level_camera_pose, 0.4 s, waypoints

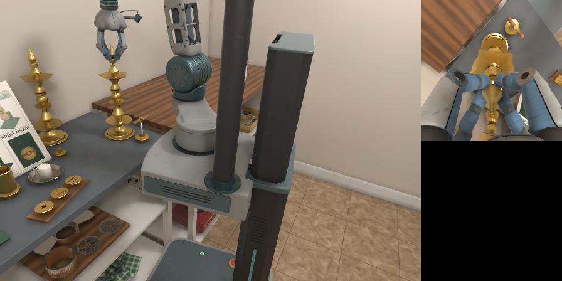R -350 285 1117, -4 100 3, -47 1 -88, 18, tips 0 -17 157, 18 0 157, 0 21 156, -20 0 156. Base. Camera 579, 3 49 87, 100 -6 0
R412571529496600503453501412018t500500500i500500500m500500500r500500500 B500500500

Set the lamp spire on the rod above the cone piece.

R413573529496600503453501412004t500511494i483501491m501482491r515501493
